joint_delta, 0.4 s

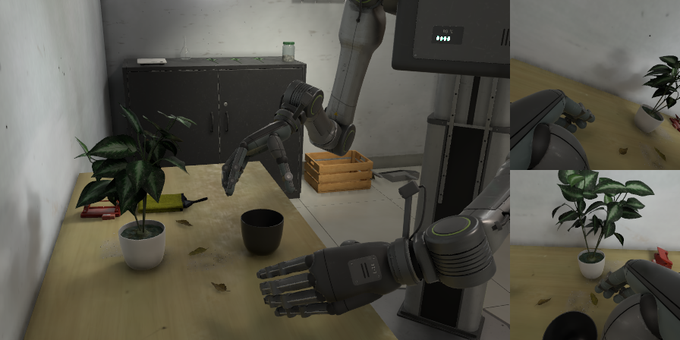R joints -8 12 134 -4 -79 70, 505 -337 864, 46 34 -82, 59 -81 0, 114, tips 18 -10 148, 25 123 149, 5 124 149, -15 124 144, -33 119 124. L joints 53 -3 27 73 -61 -23, 729 -122 842, -43 -73 -53, -86 51 0, 114, tips 18 13 147, 25 -124 148, 5 -124 149, -15 -125 145, -33 -123 122. Torso joints 773. Camera 1338 160 1246, -80 -49 -33, -53 85 1

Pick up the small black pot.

R498436388460620474492t500504501i500495501m500495500r500496500l500500500
